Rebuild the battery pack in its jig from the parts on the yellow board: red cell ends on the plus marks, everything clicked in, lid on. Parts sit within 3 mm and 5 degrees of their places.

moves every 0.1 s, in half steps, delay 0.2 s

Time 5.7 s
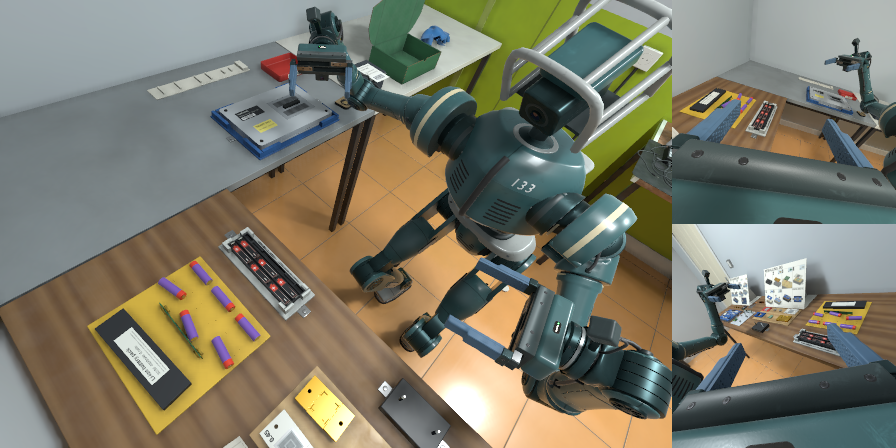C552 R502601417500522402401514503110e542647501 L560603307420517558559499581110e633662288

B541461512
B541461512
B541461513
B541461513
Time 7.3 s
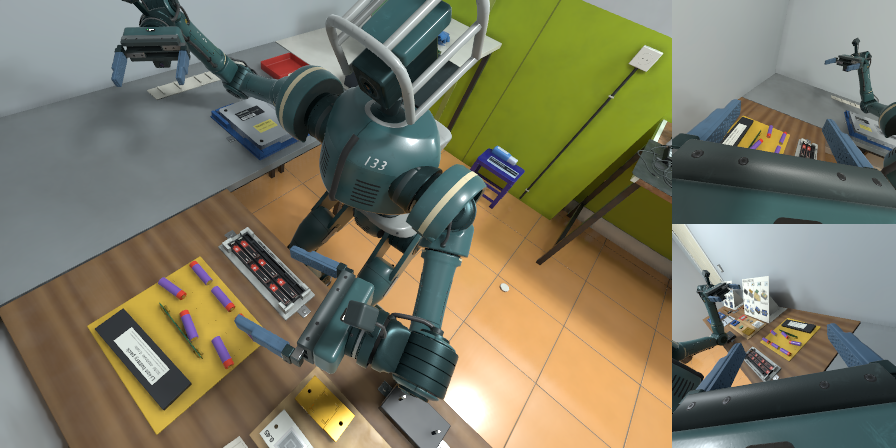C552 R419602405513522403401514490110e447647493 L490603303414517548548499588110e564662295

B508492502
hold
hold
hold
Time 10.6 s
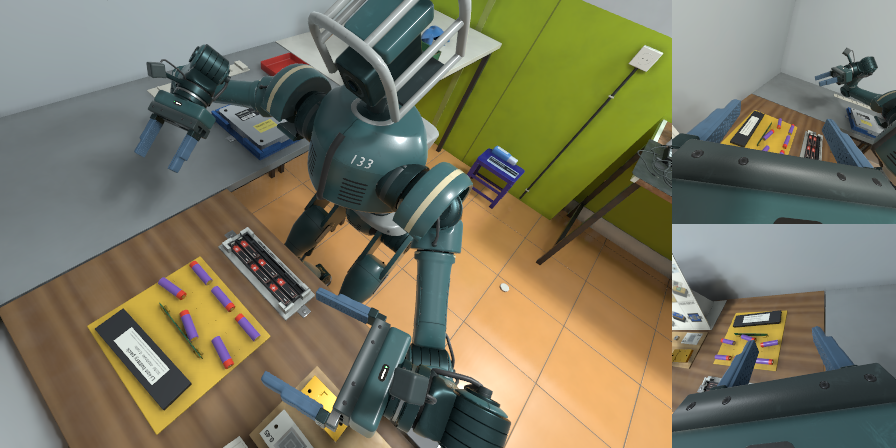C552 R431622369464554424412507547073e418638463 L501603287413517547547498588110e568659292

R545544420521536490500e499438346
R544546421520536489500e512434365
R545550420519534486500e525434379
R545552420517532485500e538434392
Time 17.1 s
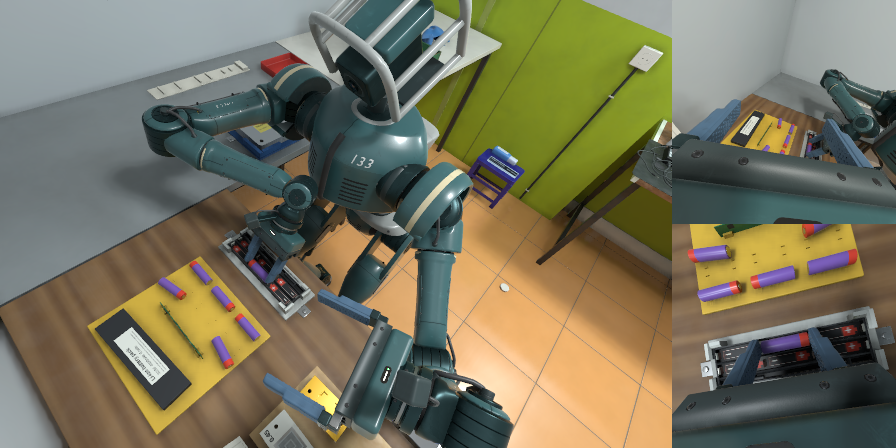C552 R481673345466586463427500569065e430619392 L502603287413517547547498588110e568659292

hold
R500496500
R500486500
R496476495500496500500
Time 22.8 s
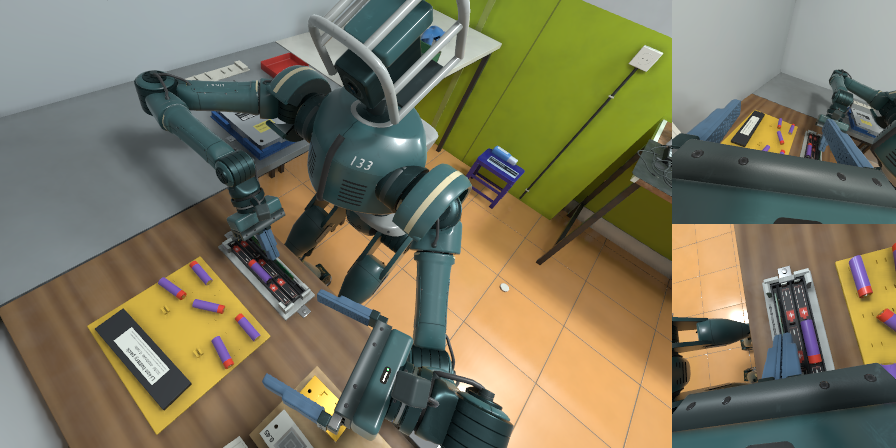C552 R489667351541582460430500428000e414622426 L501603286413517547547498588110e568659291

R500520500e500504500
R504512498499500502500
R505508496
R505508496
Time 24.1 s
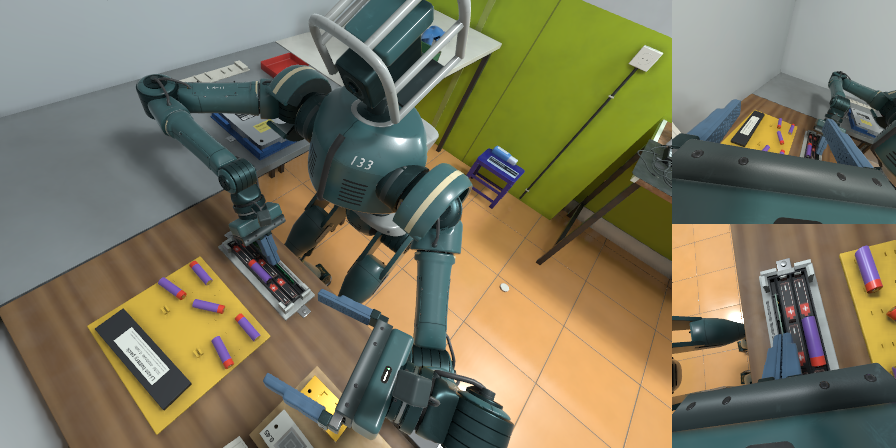C552 R490673351541581458431498428000e414625427 L502603287413517547547499588110e568659291

R502502501
hold
R500496500
R500488500
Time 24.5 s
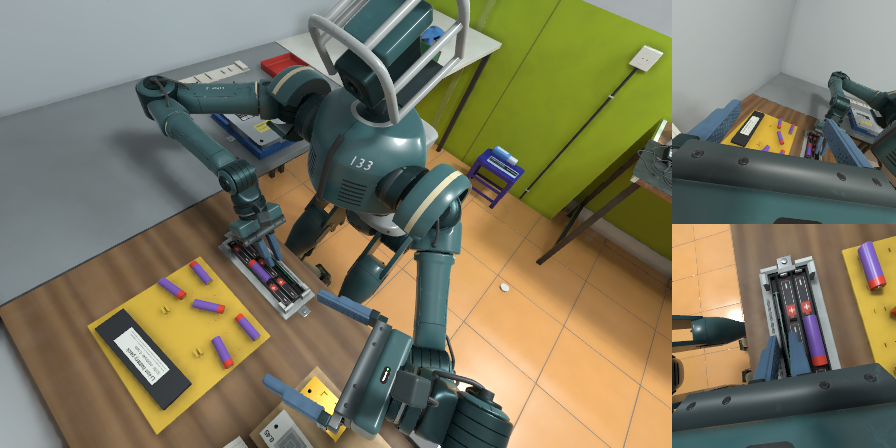C552 R490673351541582460431499428014e414625426 L501603287413517547547498588110e568659291

R498474499499498502540
R488458497492490509540
R474450492481480521540
R454466485470466540540
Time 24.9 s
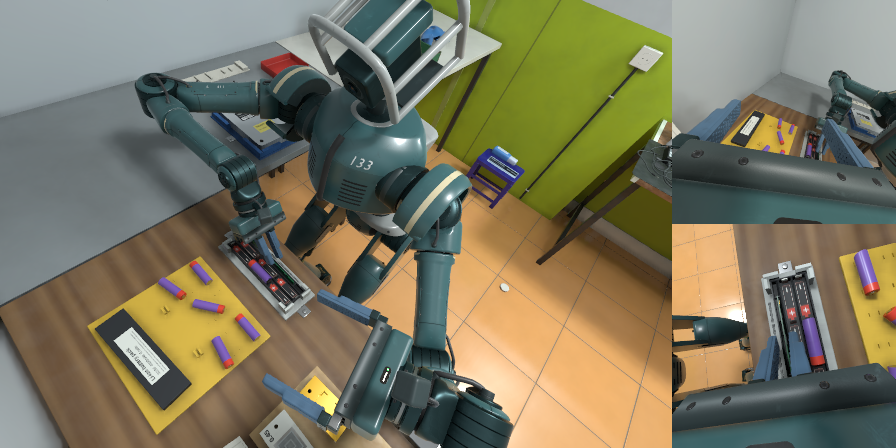C552 R490669351540582460432498427019e414623426 L501603286413517547547498588110e568659291

R437488479463452557540e498472520
R428498475464444567500e499472519
R425498475469444571500
R427500476478444575500
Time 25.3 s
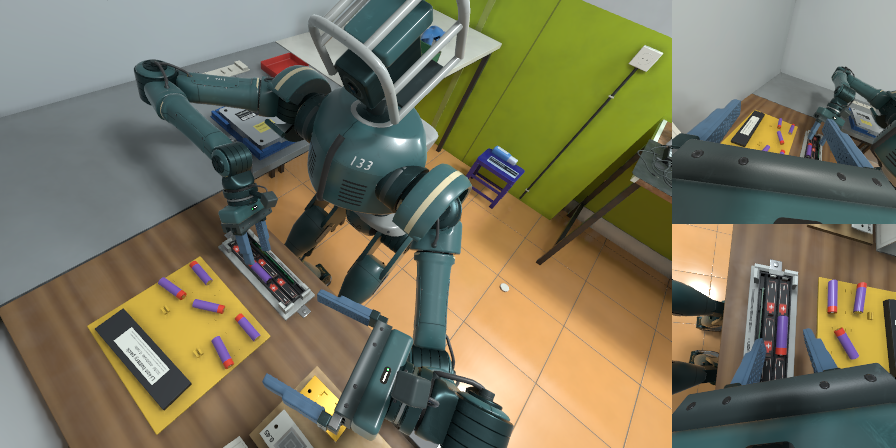C552 R479664348526583450461462416055e414617430 L501603286413517547547498588110e568659291

R427500476486444577500
R428500475494442579500
R427500476504442578500
R427500476513442577500e513458475
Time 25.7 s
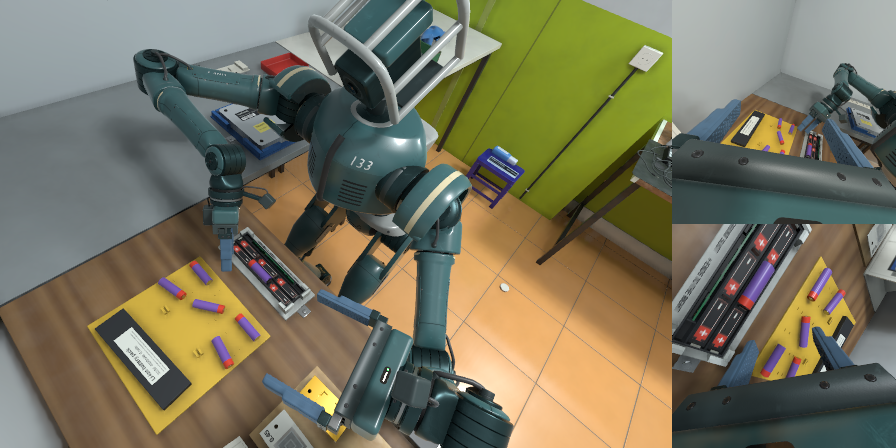C552 R463664343502583444524445420073e414612431 L501603286413517547547498588110e568659291

R427502476520444574500e515456471
R431512477522450564500
R437524479522460549500
R454528485515478527500
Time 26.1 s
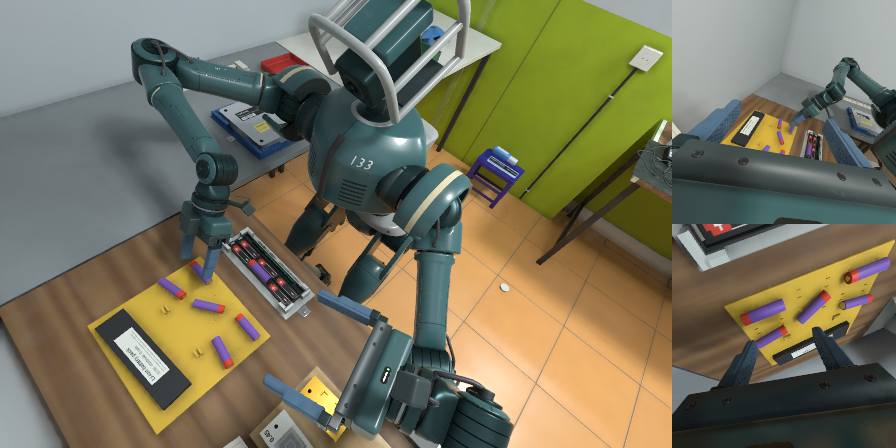C552 R448664338479584449576481438073e416604427 L501603286413517547547498588110e568659291

R476524493
R492514497
R498506499
hold
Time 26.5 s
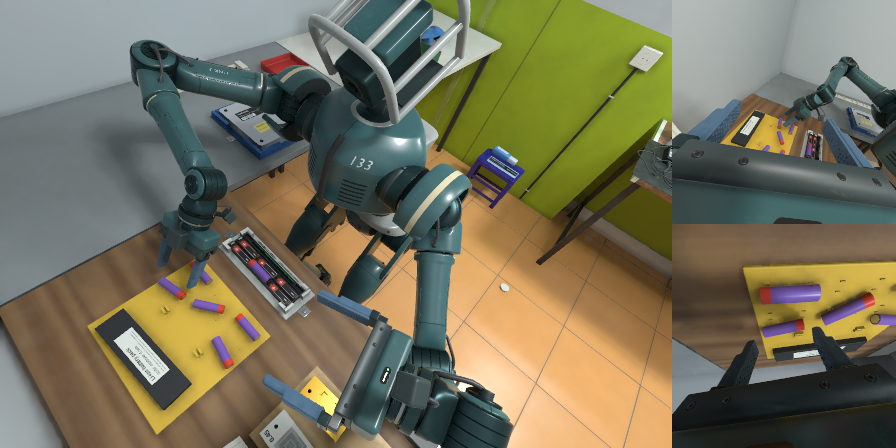C552 R439669335471584453586500448073e417604423 L501603286413517547547498588110e568659291

hold
R496514495
R492528490501498498500
R494534491
R498530496
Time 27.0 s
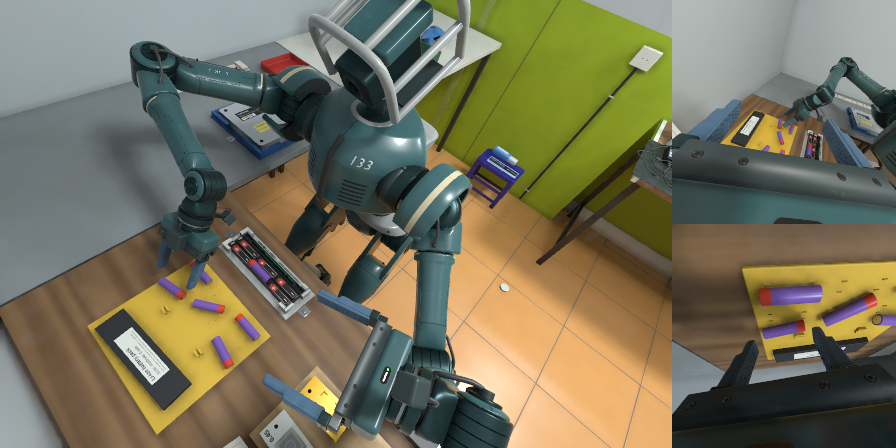C552 R439671335471584453585500448073e417605423 L501603287413517547547498588110e568659291

R501518498
hold
R500500500
R500500500500500500480
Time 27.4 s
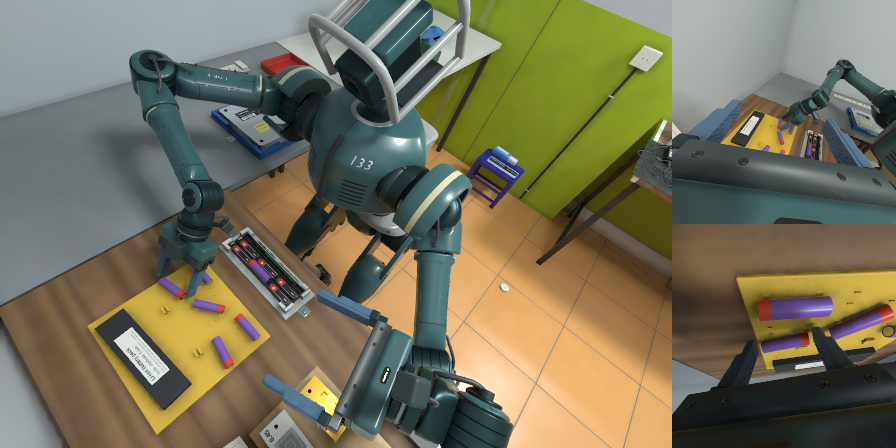C552 R438677334472584453586500449073e417608421 L501603286413517547547498588110e568659291

hold
hold
hold
hold
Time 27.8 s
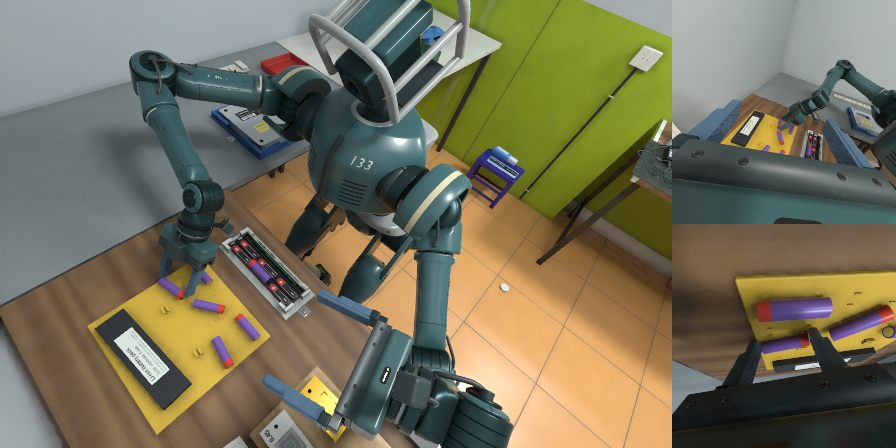C552 R438677334472584453586500449064e417608421 L501603286413517547547498588110e568659291

hold
R500486500
R500470500
R501450503499504497500
R504438505496512492500
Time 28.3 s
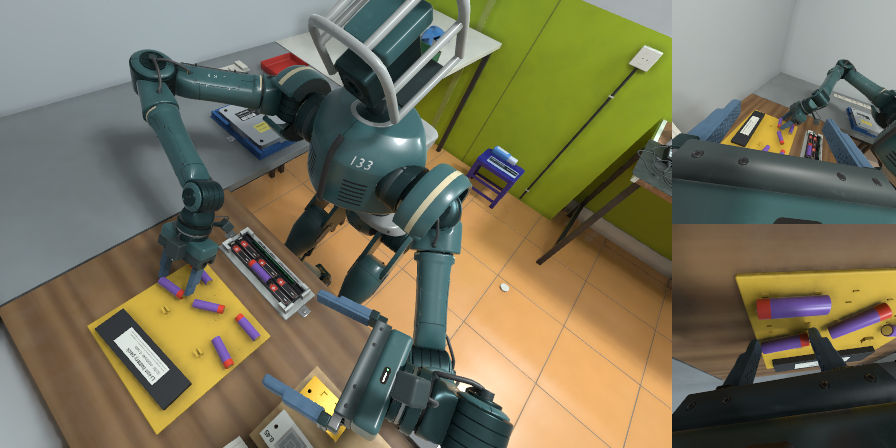C552 R438675334472584453586500449064e417608421 L501603286413517547547498588110e568659291

R513448509488540479500e503478509
R522470517481568465500e503490502
R529490522476584457500
R529498522475586456500
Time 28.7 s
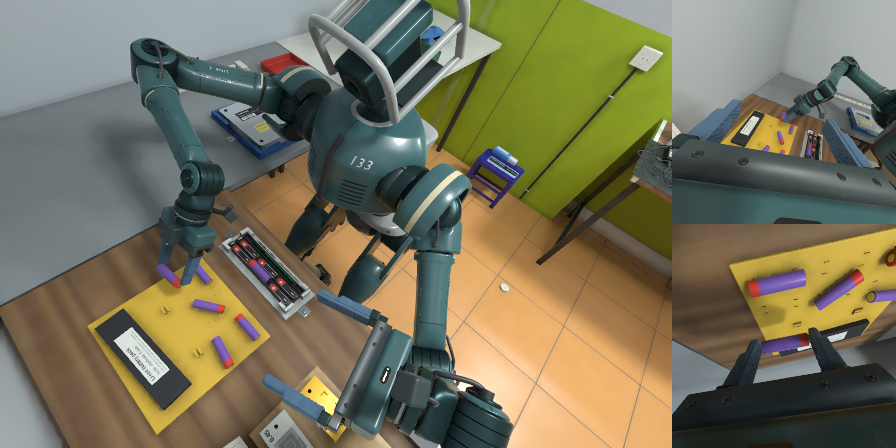C552 R440664335472584454573488433064e417603424 L501603287413517547547498588110e568659291

R529500522475588456500
R529500522473588457500
R529500522473588457500
R527500521472588459500
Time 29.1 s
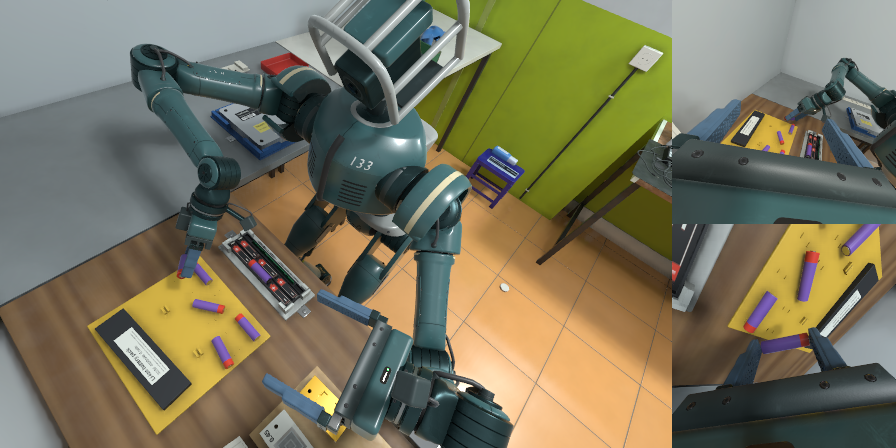C552 R446663340471585456512458410064e417605423 L501603286413517547547498588110e568659291

R527502521472588459500e499516487
R529500522472588459500e503510485
R529500522469588460500
R529502522471588461500
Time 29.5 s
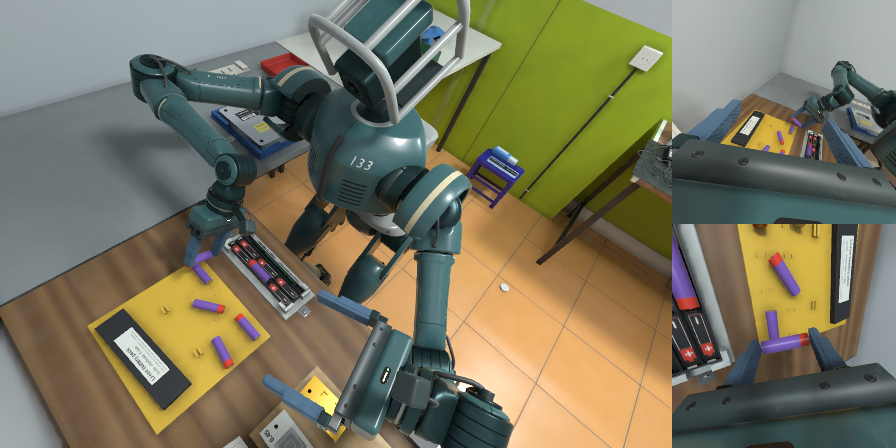C552 R452663344469586459445448434064e417609420 L501603286413517547547498588110e568659291

R529500522471588461500
R529500522471588461500
R529500522470590462500
R529502522470588462500e505520479
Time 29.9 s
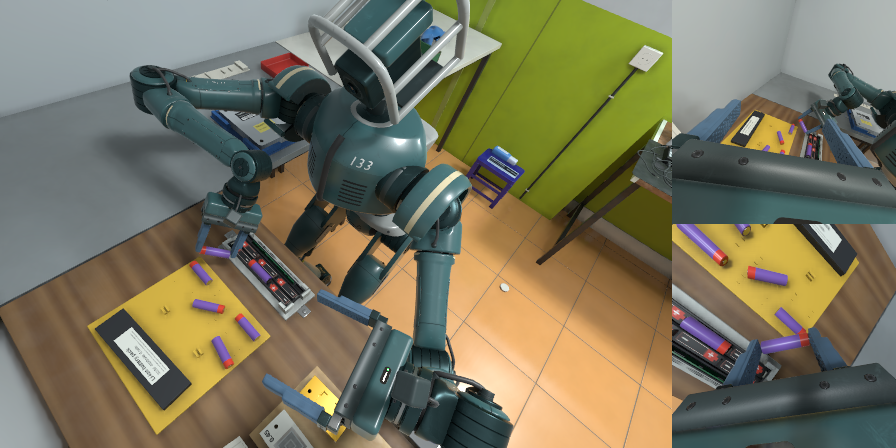C552 R459663349468586461407463494064e417613417 L501603286413517547547498588110e568659291

R530504523471586465500e507516476
R532508524474576467500e510496478
R529514522483548479500e510490482
R520516516493520493500e505500486
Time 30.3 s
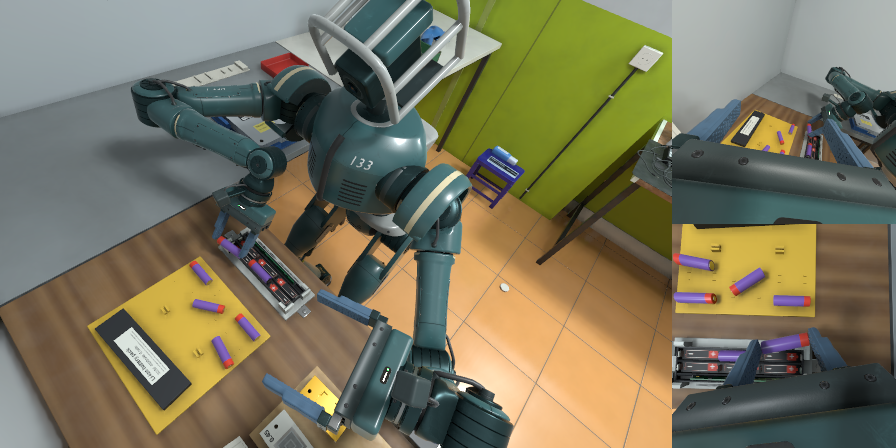C552 R465664354466587463418492557064e418618412 L501603287413517547547498588110e568659291

R510510510498506499500
L500500500
hold
hold
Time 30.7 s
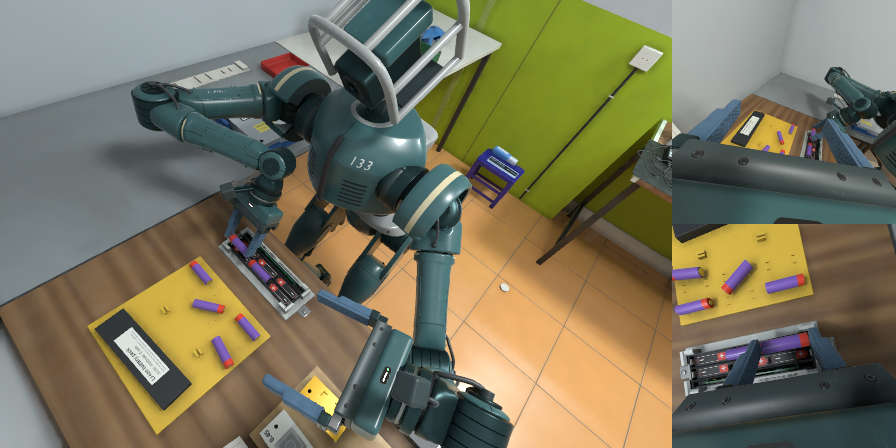C552 R469666357466587464428500569064e420617409 L501603286413517547547498588110e568659291

R500512500
R500524500
R500528500500498500500
R500522500
R500512500
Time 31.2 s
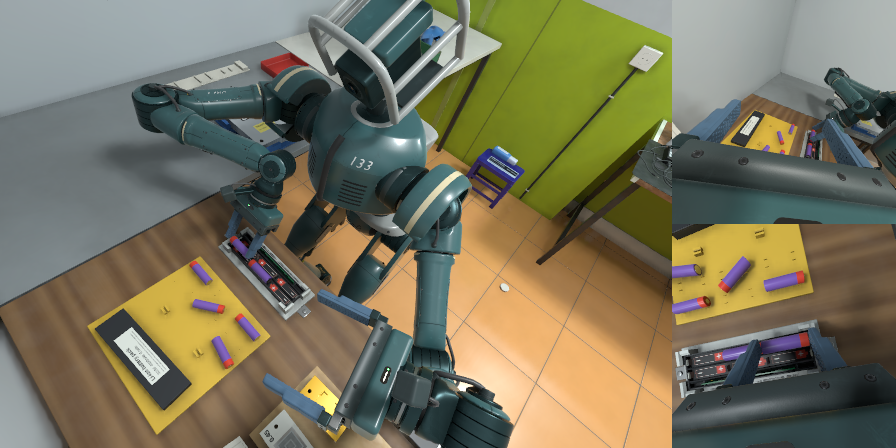C552 R469669357466587464428500569064e420619409 L501603287413517547547498588110e568659291

R500506500500500500510
R500502500500500500506
hold
R501500498
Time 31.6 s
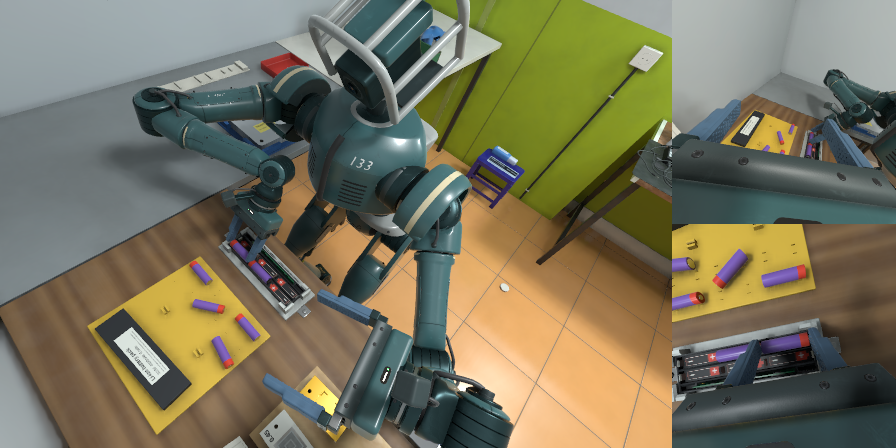C552 R469672357466587464427500568068e419621409 L501603287413517547547498588110e568659291

hold
hold
hold
R502492504
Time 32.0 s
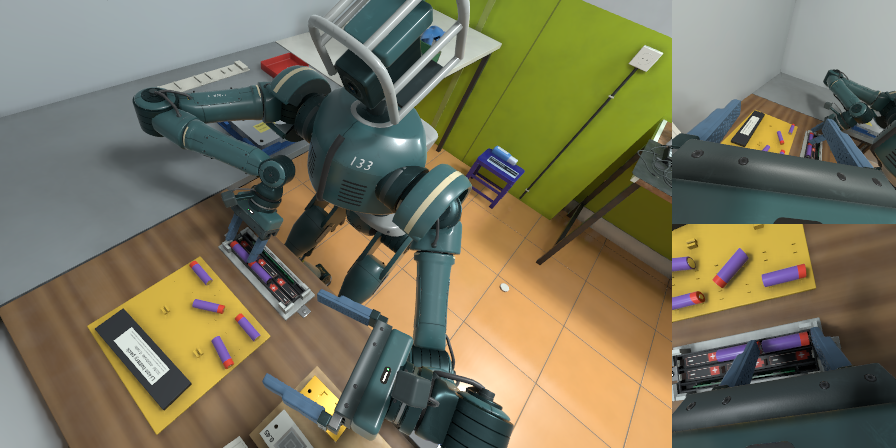C552 R469672357466587464427500568070e420621409 L501603286413517547547498588110e568659291

R505486506500502500476
R504488505
hold
hold
R500500500
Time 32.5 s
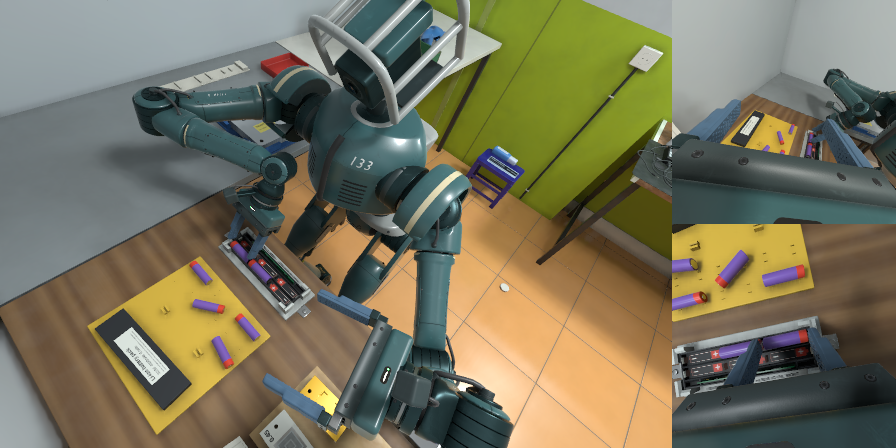C552 R470670358466587464428500569058e420620408 L501603287413517547547498588110e568659291

hold
R500502500
R500510500
R500520500
R500524500
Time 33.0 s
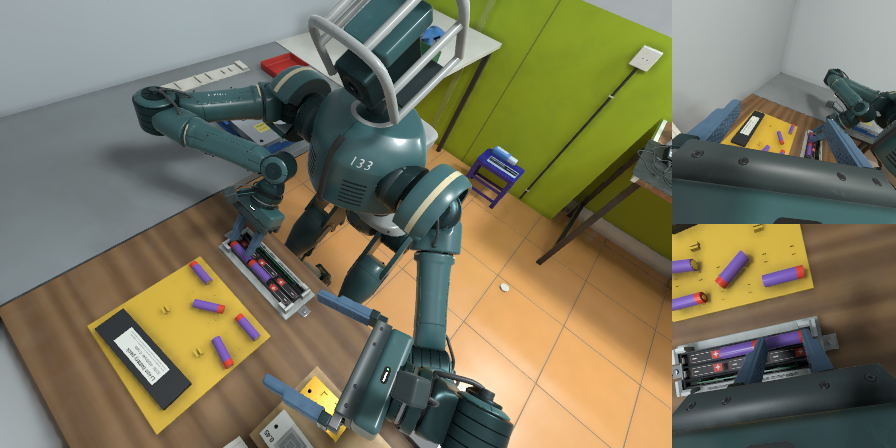C552 R470670358466587464428500569046e420620408 L501603287413517547547498588110e568659291

R500522500
R499520502
R499522502
hold
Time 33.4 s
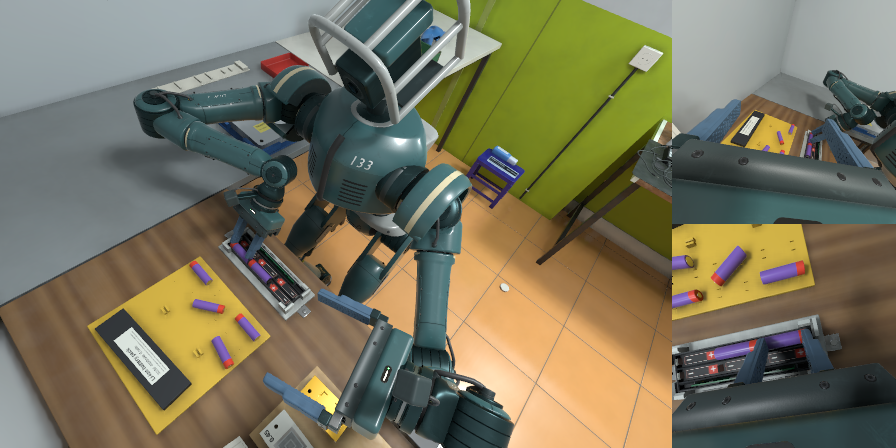C552 R470673358465586463428501569045e420622408 L502603287413517547547499588110e568659291

hold
R499508502
R499492497
R505474475501500498500
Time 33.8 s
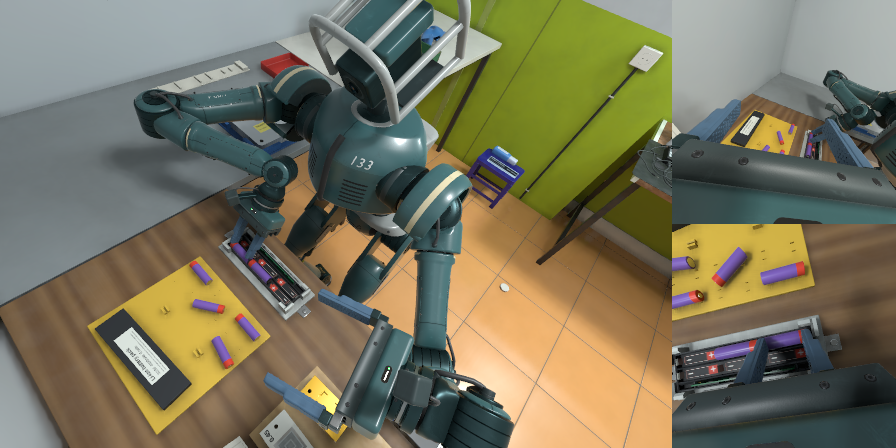C552 R470673358465586463428500569046e420622408 L502603287413517547547499588110e568659291

R515460447499500502527e523470460
R524472419498500503500e537474438
R528490403495500504500
R531502395495500504500
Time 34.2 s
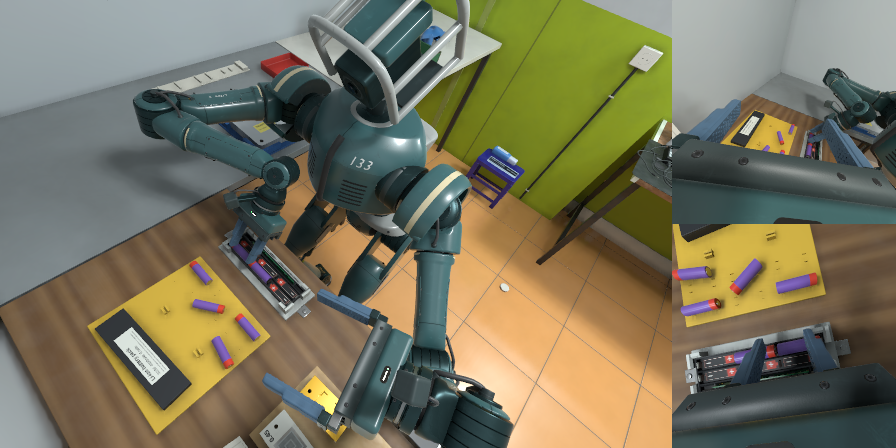C552 R471667350465586463428500569055e422619404 L501603287413517547547498588110e568659291

R529502394494500505500
R530502397494500505500
R527502404495498504500
R521502427496498502500
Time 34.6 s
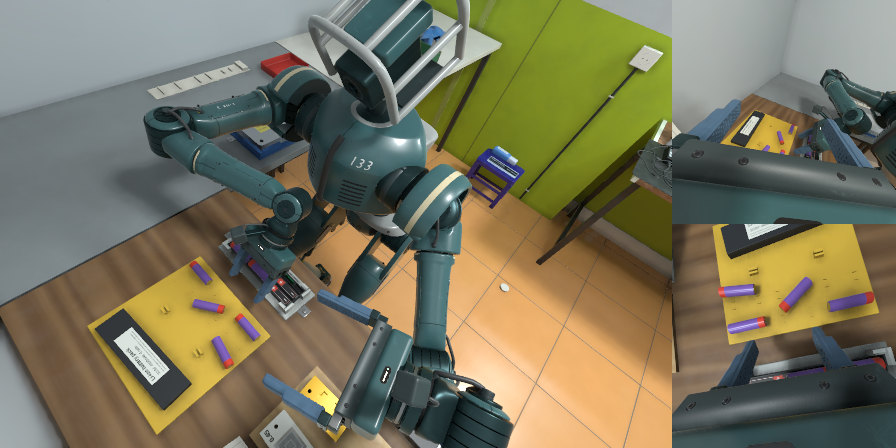C552 R477667328462583461428500569073e432618390 L501603287413517547547498588110e568659291

R513500453496500502500
R506500477
hold
hold
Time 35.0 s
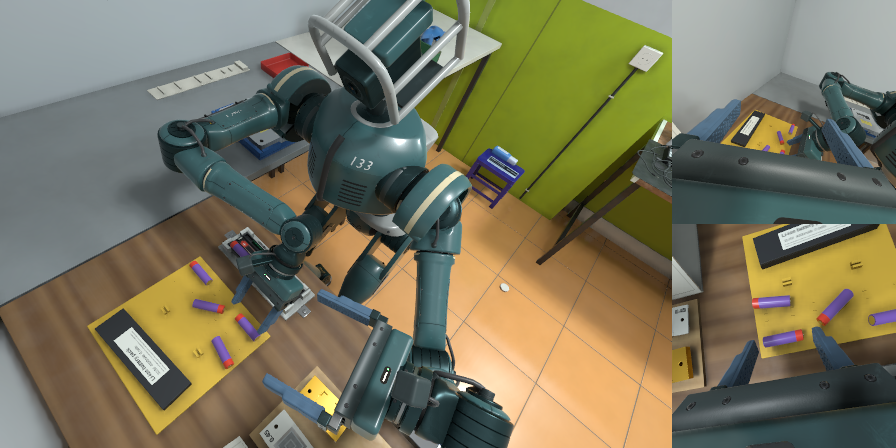C552 R481667314460582459428500569073e441618381 L501603287413517547547498588110e568659291

hold
R499508497
R497516493
R494524491
R494528491
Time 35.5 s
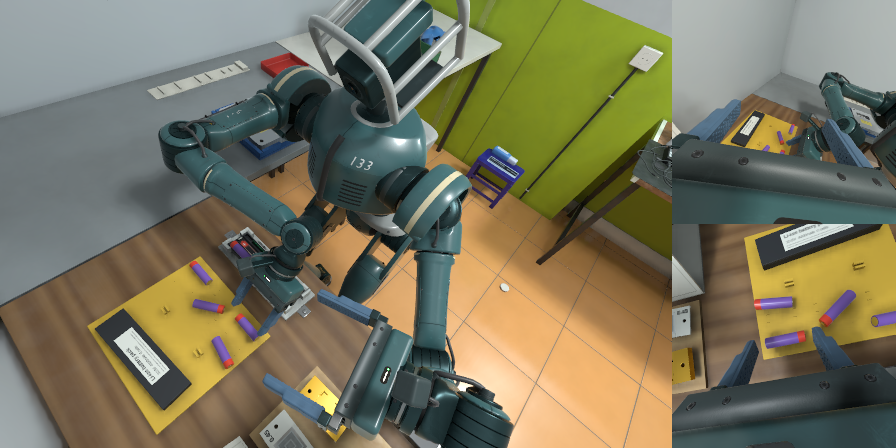C552 R481668314460582458428500569073e441618380 L501603287413517547547498588110e568659291

R496526495
R499520497
hold
hold
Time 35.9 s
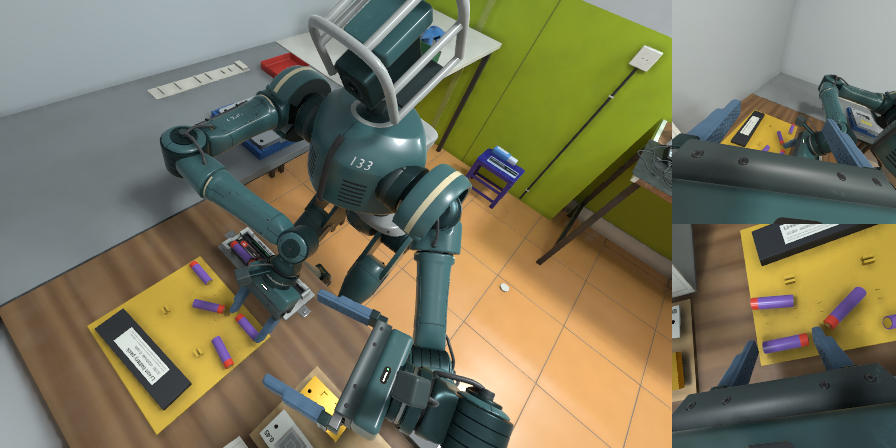C552 R479673312460582458428500569073e442621380 L501603287413517547547498588110e568659291

hold
R499500502500500500480
hold
R500500500
